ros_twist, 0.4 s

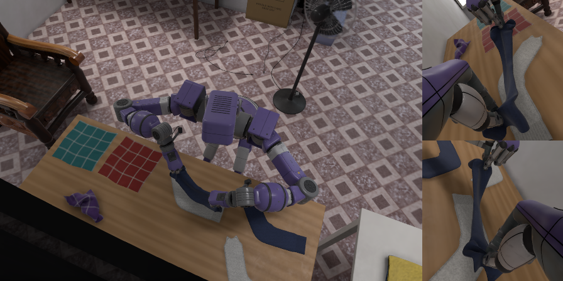R 369 -106 967, 0 0 -100, 63 77 0, 0, tips 15 38 125, 17 51 125, 7 45 63, -10 43 55. L 437 133 967, 2 0 -100, -15 99 0, 0, tips 15 -37 125, 17 -52 126, 6 -45 62, -10 -43 56. Base. Camera 826 267 2184, -47 -21 -86, -43 90 1

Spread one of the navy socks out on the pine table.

right_twist: {linear: {x: 0.000, y: 0.000, z: 0.000}, angular: {x: 0.00, y: 0.00, z: 0.00}}
right_gripper: {position: 0.000}
right_thumb: {thumb_x: 0.000, thumb_y: 0.000, thumb_z: 0.000}
right_index: {index_x: 0.000, index_y: 0.000, index_z: 0.000}
right_middle: {middle_x: 0.000, middle_y: 0.000, middle_z: 0.000}
right_ring: {ring_x: 0.000, ring_y: 0.000, ring_z: 0.000}
left_twist: {linear: {x: 0.000, y: 0.000, z: 0.000}, angular: {x: 0.00, y: 0.00, z: 0.00}}
left_gripper: {position: 0.000}
left_thumb: {thumb_x: 0.000, thumb_y: 0.000, thumb_z: 0.000}
left_index: {index_x: 0.000, index_y: 0.000, index_z: 0.000}
left_middle: {middle_x: 0.000, middle_y: 0.000, middle_z: 0.000}
left_ring: {ring_x: 0.000, ring_y: 0.000, ring_z: 0.000}
cmd_vel: {linear: {x: 0.000, y: 0.116}, angular: {z: 0.005}}
